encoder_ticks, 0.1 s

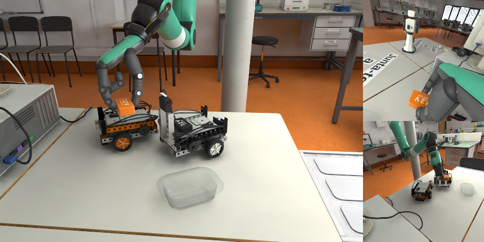R joints -84 19 100 -21 -83 60, 201 652 200, -16 30 -94, 90 44 -1, 20, tips 21 28 153, 23 83 154, 9 56 78. Camera -17 1306 479, 10 -89 -45, -99 -10 -2
1094,2260,3185,1807,1100,2729,20,21,28,153,23,83,154,9,56,78

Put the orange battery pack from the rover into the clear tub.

1055,2301,3091,1783,1142,2783,5,23,52,147,26,61,148,9,55,79
